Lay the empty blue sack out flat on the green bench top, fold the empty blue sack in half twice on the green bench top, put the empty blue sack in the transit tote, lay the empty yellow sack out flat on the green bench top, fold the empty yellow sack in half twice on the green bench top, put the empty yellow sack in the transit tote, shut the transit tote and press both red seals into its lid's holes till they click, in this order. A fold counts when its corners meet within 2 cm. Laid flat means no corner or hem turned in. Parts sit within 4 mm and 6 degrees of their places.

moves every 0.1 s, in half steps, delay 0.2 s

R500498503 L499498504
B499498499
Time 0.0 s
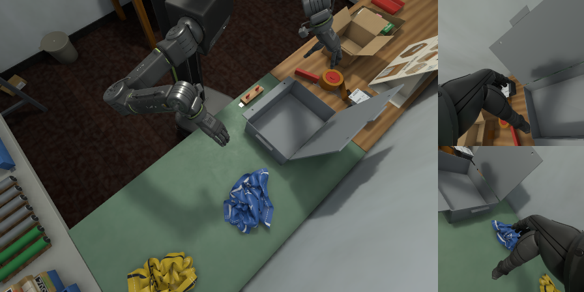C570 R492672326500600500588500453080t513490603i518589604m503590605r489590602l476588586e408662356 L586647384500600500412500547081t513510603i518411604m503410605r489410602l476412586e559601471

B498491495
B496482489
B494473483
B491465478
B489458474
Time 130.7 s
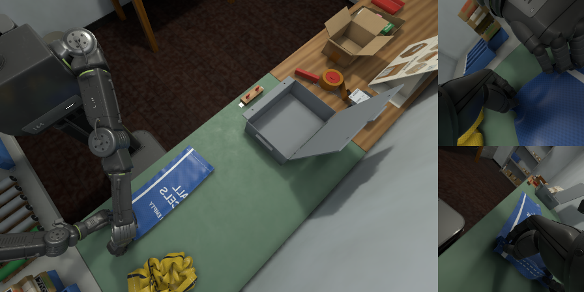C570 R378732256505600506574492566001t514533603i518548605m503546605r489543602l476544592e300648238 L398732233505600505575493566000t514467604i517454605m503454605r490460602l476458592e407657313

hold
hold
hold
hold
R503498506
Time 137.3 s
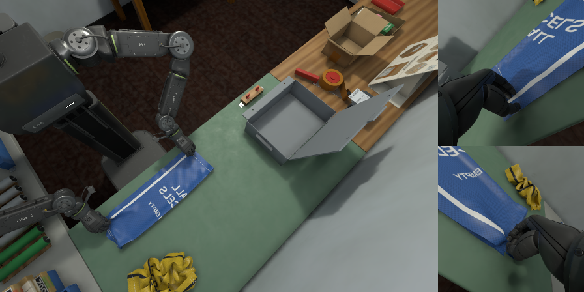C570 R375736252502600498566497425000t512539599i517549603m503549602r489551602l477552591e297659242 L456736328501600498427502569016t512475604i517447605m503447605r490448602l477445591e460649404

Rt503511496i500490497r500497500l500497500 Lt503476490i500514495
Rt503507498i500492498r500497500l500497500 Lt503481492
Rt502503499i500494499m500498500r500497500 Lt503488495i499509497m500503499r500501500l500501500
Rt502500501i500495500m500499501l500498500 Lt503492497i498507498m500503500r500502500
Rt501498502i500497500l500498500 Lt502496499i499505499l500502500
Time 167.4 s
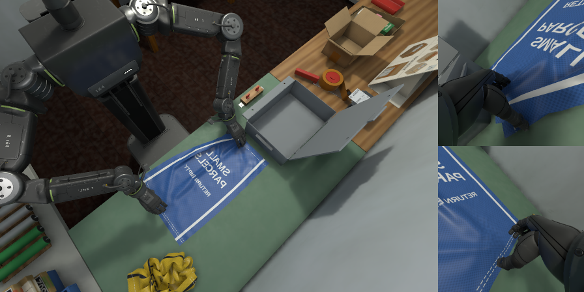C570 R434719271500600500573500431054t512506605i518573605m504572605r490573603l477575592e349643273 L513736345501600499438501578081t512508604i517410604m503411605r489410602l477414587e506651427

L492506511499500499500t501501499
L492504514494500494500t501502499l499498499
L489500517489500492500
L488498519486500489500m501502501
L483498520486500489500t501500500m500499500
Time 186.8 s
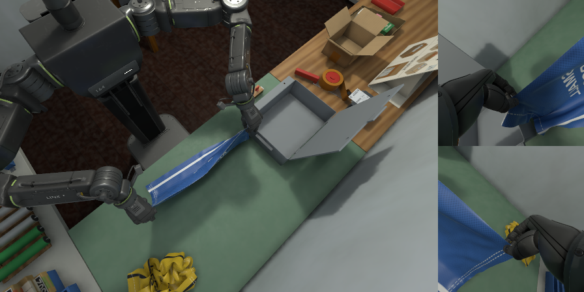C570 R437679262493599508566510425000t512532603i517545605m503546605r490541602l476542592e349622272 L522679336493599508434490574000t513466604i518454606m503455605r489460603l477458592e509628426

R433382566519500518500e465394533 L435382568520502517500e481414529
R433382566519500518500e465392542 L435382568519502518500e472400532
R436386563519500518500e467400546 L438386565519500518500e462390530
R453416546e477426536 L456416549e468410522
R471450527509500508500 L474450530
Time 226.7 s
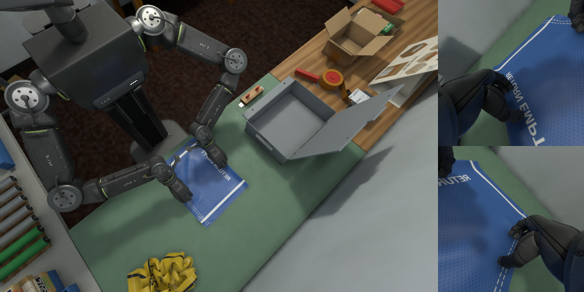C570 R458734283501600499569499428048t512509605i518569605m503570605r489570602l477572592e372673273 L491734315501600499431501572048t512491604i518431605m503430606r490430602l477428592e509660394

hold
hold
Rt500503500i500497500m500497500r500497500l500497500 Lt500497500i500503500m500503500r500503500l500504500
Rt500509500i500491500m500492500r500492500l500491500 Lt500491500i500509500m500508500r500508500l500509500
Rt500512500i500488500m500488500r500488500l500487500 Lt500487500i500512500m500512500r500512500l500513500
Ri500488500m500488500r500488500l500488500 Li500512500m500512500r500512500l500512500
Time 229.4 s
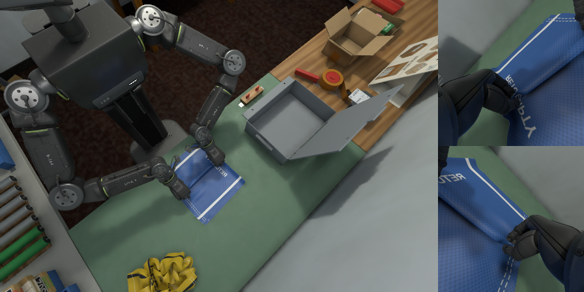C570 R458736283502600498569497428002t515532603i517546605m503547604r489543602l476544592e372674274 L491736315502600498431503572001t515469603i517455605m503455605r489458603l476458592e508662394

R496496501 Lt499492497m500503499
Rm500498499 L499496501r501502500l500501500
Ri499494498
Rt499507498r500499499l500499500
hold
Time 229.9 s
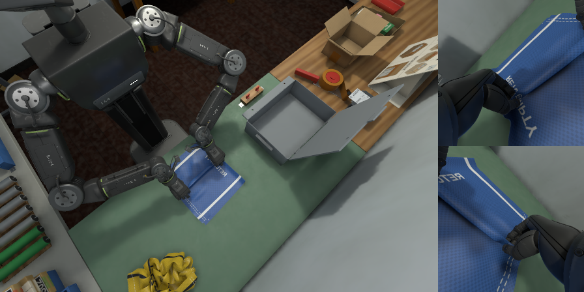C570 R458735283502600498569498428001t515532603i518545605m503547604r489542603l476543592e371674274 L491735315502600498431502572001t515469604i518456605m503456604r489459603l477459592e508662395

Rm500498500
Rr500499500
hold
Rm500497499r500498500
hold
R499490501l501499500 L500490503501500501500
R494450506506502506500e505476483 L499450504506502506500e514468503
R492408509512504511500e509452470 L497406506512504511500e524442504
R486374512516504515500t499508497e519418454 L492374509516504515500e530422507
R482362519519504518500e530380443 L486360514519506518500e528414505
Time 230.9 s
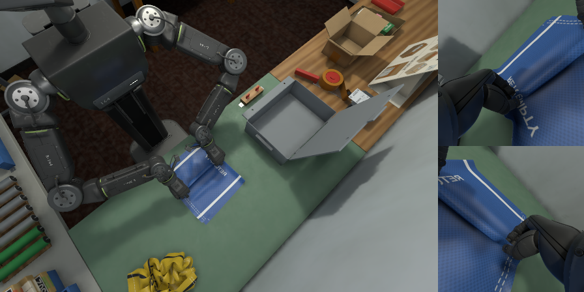C570 R458732283501600500569499428001t515532604i517545605m503545605r489541602l477542592e371674273 L491732316500600500431500572001t515469604i518456605m503457604r489460603l477459592e509661395

R472360526522504521500e537344441 L478360523522504521500e528396499
R461364537523502525500i500494498e536328448 L468364533523504522500e524376495
R450372546525502526500e525332463 L456370546527502524500e518366495
R442378555526500528500e515346479 L447378558529502525500e508360500
R437382562527500529500e508356489 L440382565530500526500e500364503
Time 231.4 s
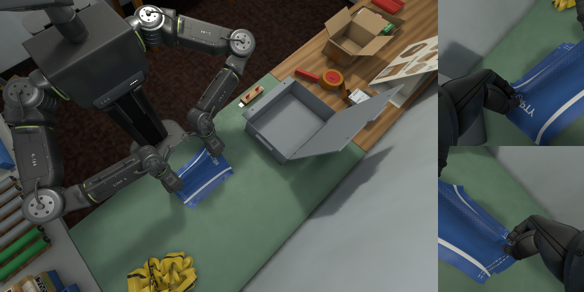C570 R454708288491599512567515427001t515532604i517545605m503545605r489541602l477541592e376651263 L489708319489599511433485573000t515469604i518456605m503457604r489460603l477459592e514643396

R440392562526500528500e504368499 L442392563529500525500e494374509
R456424546519500521500e501406501 L457422547522500518500e492410506
R474456527513500512500e500446503 Le493450502
hold
hold
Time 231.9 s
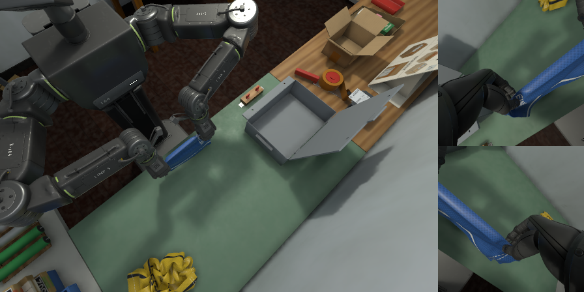C570 R443685300475593528562538431001t515531604i518545605m503545605r489541602l477541592e378624260 L478685331474592528438462569000t515469604i518456605m503457604r490460603l477459592e515618397

hold
hold
hold
hold
R497500500
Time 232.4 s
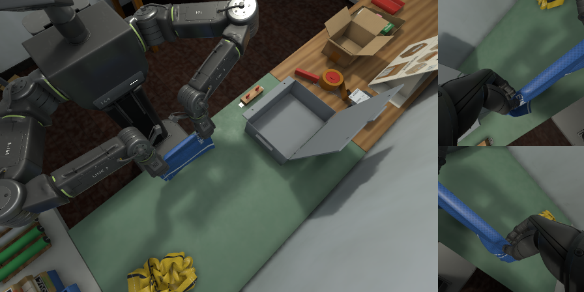C570 R442684301473591531561541432001t515531604i518545605m503545605r489541602l477541592e378621261 L477684332473591530439459568000t515469604i518456605m503457604r490460603l477459592e515615397

hold
hold
hold
hold
hold
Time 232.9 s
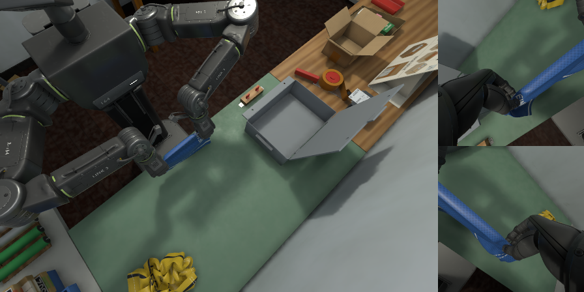C570 R442684300473591531561541432001t515531604i518545605m503545605r489541602l477541592e378621261 L477684332473591530439459568000t515469604i518456605m503457604r490460603l477459592e515615397

hold
hold
hold
hold
hold
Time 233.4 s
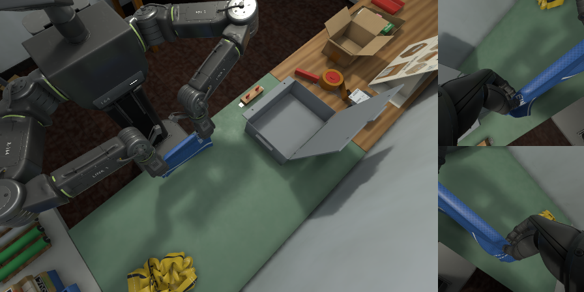C570 R442684300473591531561541432001t515531604i518545605m503545605r489541602l477541592e378621261 L477684332473591530439459568000t515469604i518456605m503457604r490460603l477459592e515615397

hold
hold
hold
hold
hold
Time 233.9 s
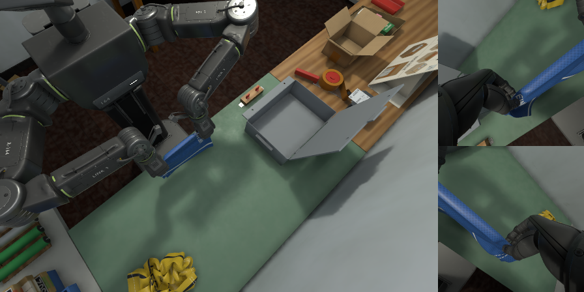C570 R442684300473591531561541432001t515531604i518545605m503545605r489541602l477541592e378621261 L477684332473591530439459568000t515469604i518456605m503457604r490460603l477459592e515615397

hold
hold
hold
hold
hold
hold
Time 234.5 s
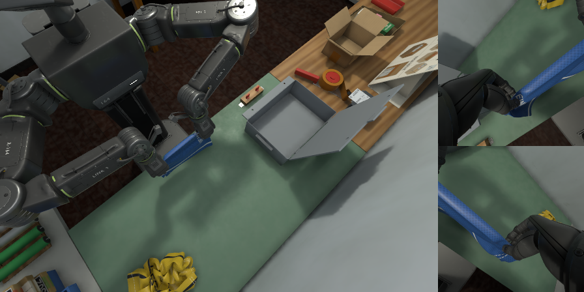C570 R442684300473591531561541432001t515531604i518545605m503545605r489541602l477541592e378621261 L477684332473591530439459568000t515469604i518456605m503457604r490460603l477459592e515615397

hold
hold
R469502532509500508500e503476503 L471502533509500508500e497492503
R440506565517500517500e506454508 L442506563517500517500e499492507
R415510591524500524500e507450510 L417510592524500524500e500498511
R404510599527500526500e507472507 L407510602527500526500e502506513
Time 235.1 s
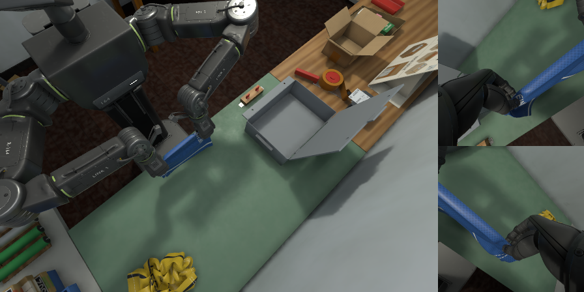C570 R442684301473591531561541432001t515531604i518545605m503545605r489541602l477541592e378620261 L477684332473591531439459568000t515469604i518456605m503457604r490460603l477459592e514615397

R403510601529500528500e507496501 L406512606530500526500e502514510
R406516598529500528500e510518498 L407516602530500526500e504520507
R417540586526500525500e516538498 L418540591527500524500e504534493
R432566571522500521500i499494498 L433566572522500521500
R458598543514500514500 L458598546514500514500
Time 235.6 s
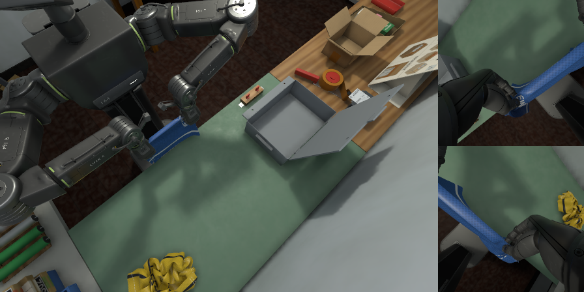C570 R424687320459579546553562441001t515531604i518545605m503545605r489541602l477541592e379615262 L459686352459579546447438558000t515469604i518456605m503457604r490460603l477459592e515616399

R483616514507500507500 L486616517
R515616481497500497500 L517616483497500497500
R542602451487500488500 L543602453488500489500
R564582428480500481500e510528504 L564582431480500481500e497530475
R576566415476500476500e511516505 L578566417476500476500e497518475
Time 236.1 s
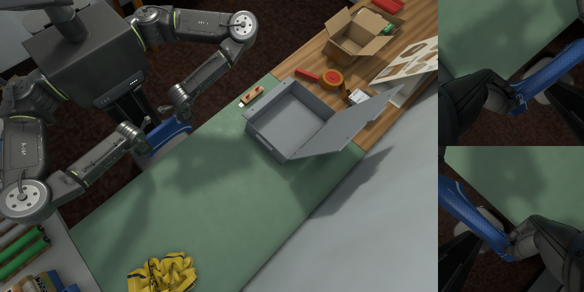C570 R417701329452570553546572448001t515531604i517545605m503545605r489541602l477541592e383629262 L452701360452570553453428552000t515469604i518456605m503457604r490460603l477459592e516628395

R583556408474500475500e513510504 L585556409474500475500e494512472
R585552404474500475500e514514505 L587550406474500475500e494516475
R585548404473500476500e516516507 L587548406473500476500e492516470
R585546404474500478500e517522508 L586546408474500478500
R583542408478500482500e523520511 L585542409480500481500
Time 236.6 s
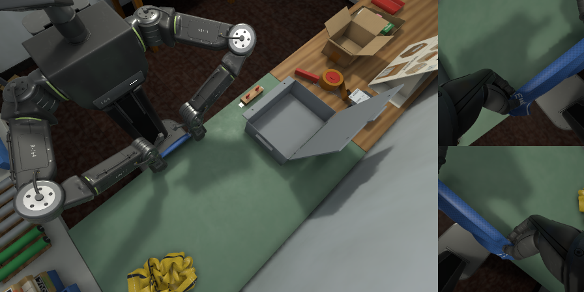C570 R432718312462582542555557439001t515531604i517545605m503545605r489541602l477541592e386633263 L467718343462582542445443561000t515469604i518456605m503457604r490460603l477459592e515633390

R579540412484500485500e523518511 L580538414484500485500
R578536414487500488500 L579536415487500488500
R575534414488500489500 L578534417488500489500
R576532415488500489500 L578532417488500489500
R569530420490500490500 L572530422490500490500
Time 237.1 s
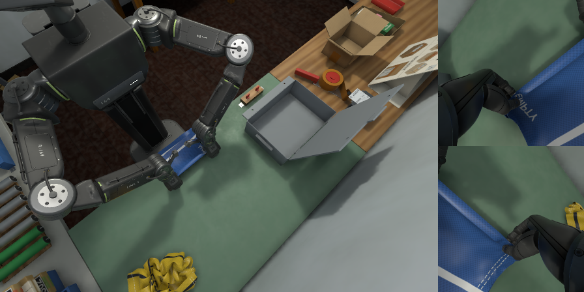C570 R448727294471591531561542433001t515531604i517545605m503545605r489541602l477541592e390637265 L483727325472591532439458567000t515469604i518456605m503457604r490460603l477459592e513636383

R551522441 L553520442490500493500
R528512466
L511502488
R501500496497500497500 Li499506498
hold
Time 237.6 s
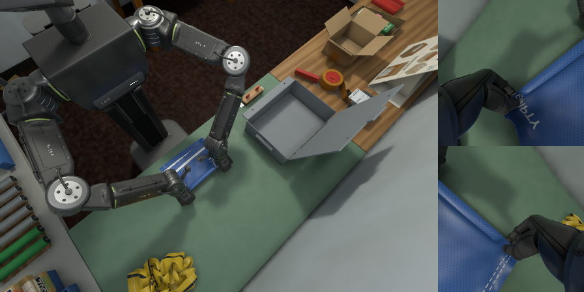C570 R461733280476593526562536431001t515531604i517545605m503545605r489541602l477541592e395641267 L496732311476593527438464570000t515469604i518456605m503457604r490460603l477459592e510640377

Ll500501500
Lr500502499
R496476501497502497500e499480496 L497476503499500496500
R493434507491502492500e486452486 L494436506494500492500e512458517
R490392510487502488500e476430479 L492394509487500488500r500501500e516438529
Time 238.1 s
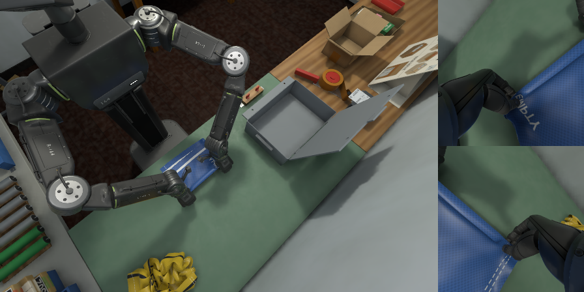C570 R461733279477594525563535430001t515531604i517545605m503545605r489541602l477541592e395642268 L496732311477594525437466570000t515469604i517456606m503457604r489460603l477460592e510641377

R490368510484500485500e467416479 L492370511484500485500e521424542
R494358503483500483500e464416482 L494360506483500483500e516424544
R503358494481500482500e467416488 L503360497481500482500e511428538
R512360484480500481500 L514360486480500481500e506436534
R521362476477500481500 L524362476478500479500e503440531
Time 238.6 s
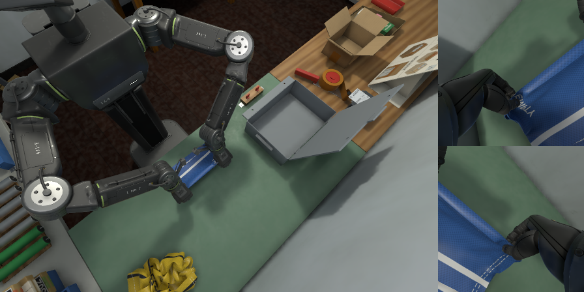C570 R460715280484597518565524428001t515531604i517545605m503545605r489541602l477541592e390629264 L495715311484597518435476572000t515469604i517456605m503457604r489461603l477460592e513630383

R522382474478500482500 L522380474480500481500e500448523
R518412478480500483500 L519412480481500482500e499462516
R504454493 L506454494
R489494509 L489494512
R475524526500500500500 L475524526500500500500
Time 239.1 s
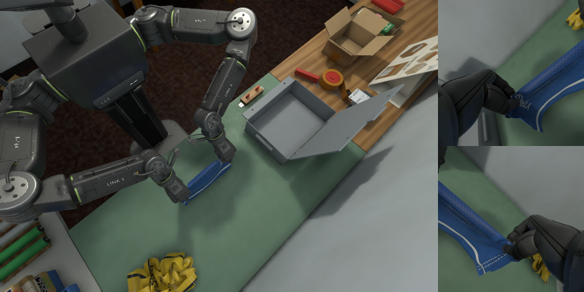C570 R464690276497600504566505425001t515531604i517545605m503545605r489541602l477541592e385615264 L499690307497600504433495574000t515469604i517456605m503457604r489461603l477460592e514618388

R467538535503500503500 L468538536503500503500
R464544537504500504500 L465544539504500504500
R465546536 L467546537
R478548523500500500500 L478548523500500500500
R496548501494500494500 L499548501494500494500
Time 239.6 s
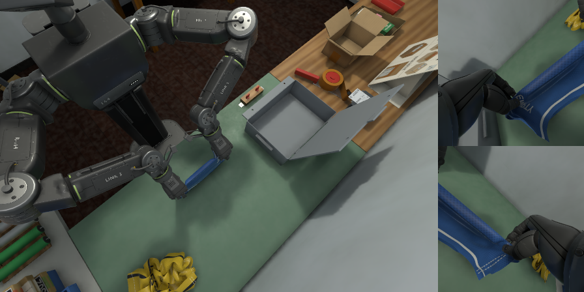C570 R461693280498600502567503425001t515531604i517545605m503545605r489541602l477541592e385617263 L496693311498600502433497574000t515469604i517456606m503457604r489461603l477460592e514620390

R512550484491500492500e517532503 L514550486491500492500
R519552477491500492500 L521552478491502492500
R515554481 L517554483
R504556493500500500500 L506556494500500500500e497530483
R497546500503500503500 L499546501503500503500e497522486
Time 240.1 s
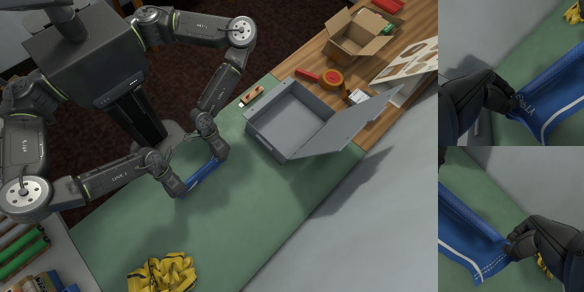C570 R461702280501600499567499425001t515532604i517545605m503545605r489541602l477541592e387623263 L495702311501600499433501574000t515469604i517456606m503457604r489461603l477460592e514626389

L496530504e497514489
Le498504493
hold
hold
hold
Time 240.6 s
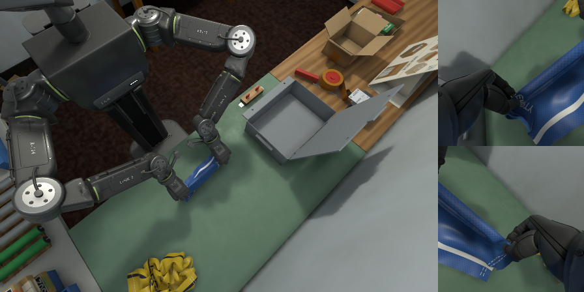C570 R461710279500600500567500425001t515532604i517545605m503545605r489541602l477541592e388629263 L496710310500600500433500575000t515469604i517456606m503457604r489461603l477460592e514631386

R490464507506500506500 L490462510506500506500
R481430517513500512500 L482426519513500512500
R471402530519500515500e476426496 L471400533519500518500
R460396542523500519500 L461394543522500521500
R449406553526500522500 L449406556526500522500
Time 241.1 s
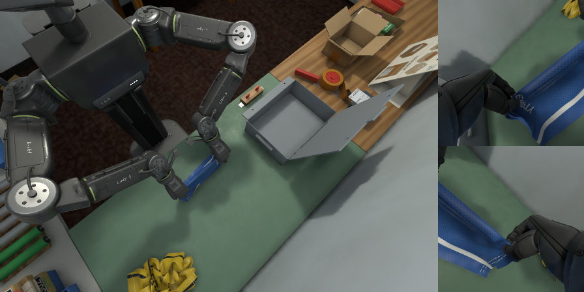C570 R460705281497600503566505425001t515531604i517545605m503545605r489541602l477541592e387626263 L495705312497600503433495574000t515469604i517456606m503457604r489461603l477460592e514628387

R439420563527500526500 L440420565529500525500e498444528
R431434572530498529500 L432434573532502528500e496452527
R429444573529498528500e479454505 L431444575530502526500e496460524
R446460556522498521500e485462505 L447460558523502519500
R468476533513500512500 L467476535513500512500
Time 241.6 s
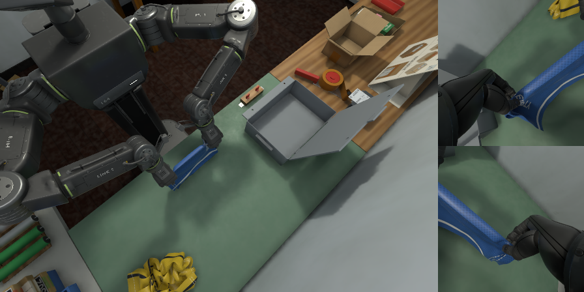C570 R449688293482596521564527428001t515531604i517545605m503545605r489541602l477541592e382614263 L484688324482596520436473572000t515469604i517456605m503457604r489461603l477460592e514616394

L486490514507500507500
hold
hold
hold
hold
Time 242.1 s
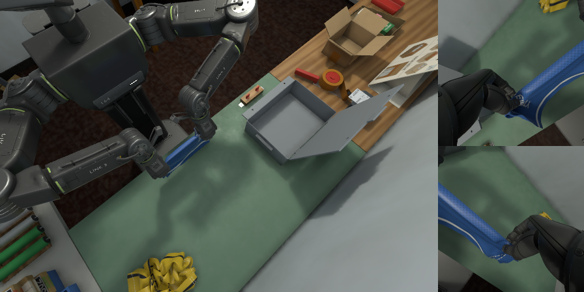C570 R444684299476593528562537431001t515531604i517545605m503545605r489541602l477541592e380609263 L479684330475593528438463569000t515469604i517456605m503457604r489461603l477460592e514613396

hold
hold
hold
hold
hold
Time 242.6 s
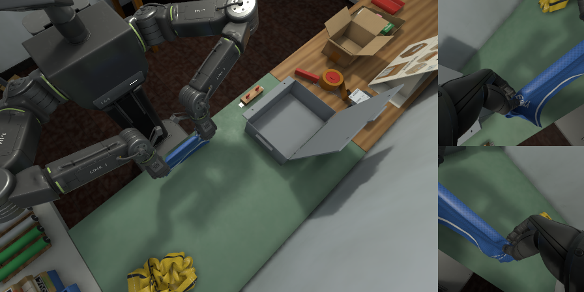C570 R444684299475593528562537431001t515531604i517545605m503545605r489541602l477541592e380609263 L479684330475593528438462569000t515469604i517456605m503457604r489461603l477460592e514613396

hold
hold
hold
hold
hold
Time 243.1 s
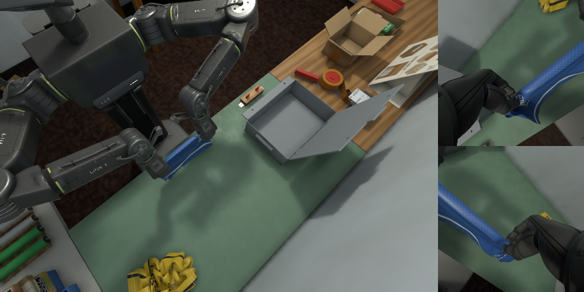C570 R444684299475593528562537431001t515531604i517545605m503545605r489541602l477541592e380609264 L479684330475593528438462569000t515469604i517456605m503457604r489461603l477460592e514613396

hold
hold
hold
hold
hold
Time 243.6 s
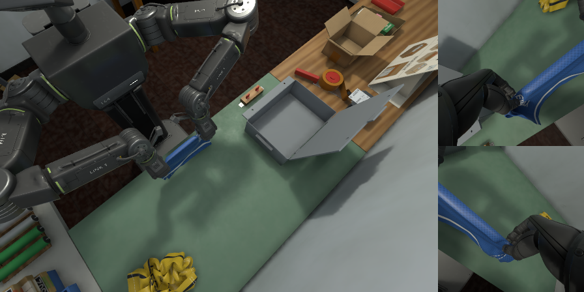C570 R444684299475593528562537431001t515531604i517545605m503545605r489541602l477541592e380609264 L479684330475593528438462569000t515469604i517456605m503457604r489461603l477460592e514613396

hold
hold
hold
hold
hold
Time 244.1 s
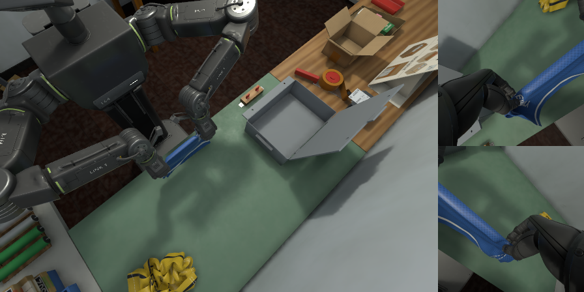C570 R444684299475593528562537431001t515531604i517545605m503545605r489541602l477541592e380609264 L479684330475593528438462569000t515469604i517456605m503457604r489461603l477460592e514613396

hold
hold
hold
hold
hold
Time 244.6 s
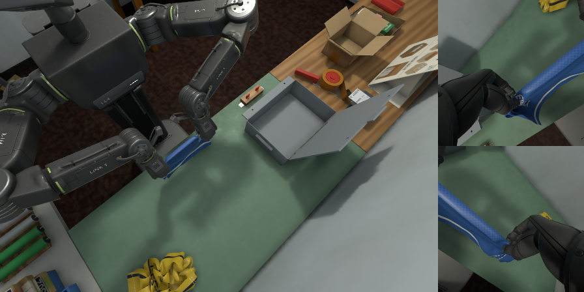C570 R444684299475593528562537431001t515531604i517545605m503545605r489541602l477541592e380609264 L479684330475593528438462569000t515469604i517456605m503457604r489461603l477460592e514613396

hold
hold
hold
hold
hold
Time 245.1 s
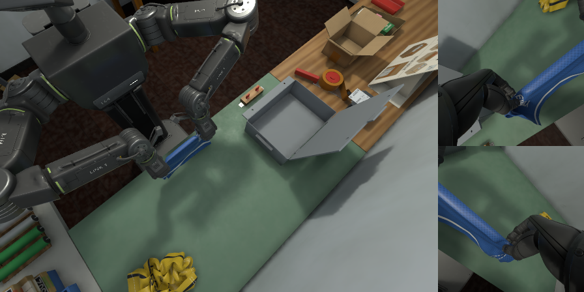C570 R444684299475593528562537431001t515531604i517545605m503545605r489541602l477541592e380609264 L479684330475593528438462569000t515469604i517456605m503457604r489461603l477460592e514613396

hold
hold
hold
hold
hold
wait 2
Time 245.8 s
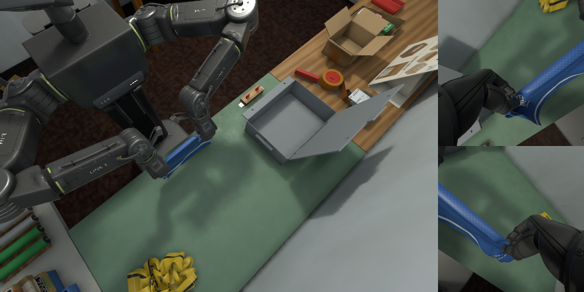C570 R444684299475593528562537431001t515531604i517545605m503545605r489541602l477541592e380609264 L479684330475593528438462569000t515469604i517456605m503457604r489461603l477460592e514613396

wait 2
R510518490500496500500 L503520497500498500500
R522536477500492500500 L508538491500494500500
R533546465500488500500 L511546488500490500500
R540542458500486500500 L512542484500486500500
R546532455500484500500 L511532486500482500500
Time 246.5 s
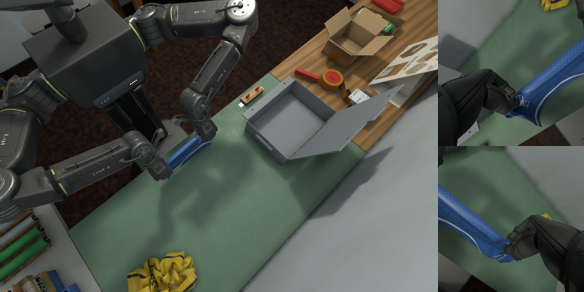C570 R446687297475593528563538432001t515531604i517545605m503545605r489541602l477541592e381610263 L480688329474593528437462568000t515469604i517456605m503457604r489461603l477460592e514614395

R546524455500482500500 L508524486500482500500
R546520458499482499500 L507522487500482500500
R540518461499484499500e523516505 L508520486499486499500
R521516478499496499500 L511516486499496499500
R499514499499508499500 L515512484499508499500
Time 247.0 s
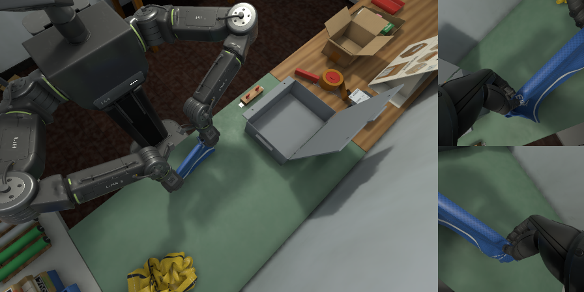C570 R454694288471592525570538440001t515531604i517545605m503545605r489541602l477541592e385616263 L482694326471592525430462560000t515469604i517456605m503457604r489461603l477460592e514618392

R480510514499518499500 L517510486500518500500
R469508523500522500500 L517508486500522500500
R468508525500524500500 L518508484500524500500
R472510523500524500500 L521510481500524500500e498502490
R483516514500520500500 L522516477500520500500e497504483
